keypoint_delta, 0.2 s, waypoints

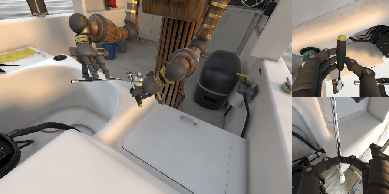R -190 309 450, 27 72 -63, 65 -63 -44, 0, tips 0 -10 128, 23 81 144, 0 7 130, -23 85 142. L -12 411 513, -59 75 29, -70 -31 -64, 13, tips 0 17 144, 23 -16 146, 0 -14 146, -23 -14 145. Camera 1041, 5 64 77, 100 -7 0

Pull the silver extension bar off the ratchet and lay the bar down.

R495512522489505504487506501t500519486i500500500m500471473r500504497 L505500490516509510499501492t500468482i500517493m500520491r500517493
